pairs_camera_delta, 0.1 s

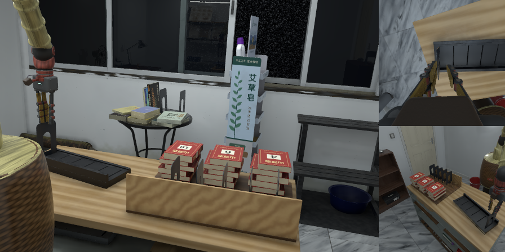R -585 -31 1445, -6 95 30, 89 19 -41, 28. Base. Camera 588, 5 -96 -27

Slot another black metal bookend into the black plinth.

position x=+32 y=-8 z=-27 rotation rx=+0.0 ry=-1.0 rz=-0.3 | base forward=+0 left=+0 turn_left=+0.0
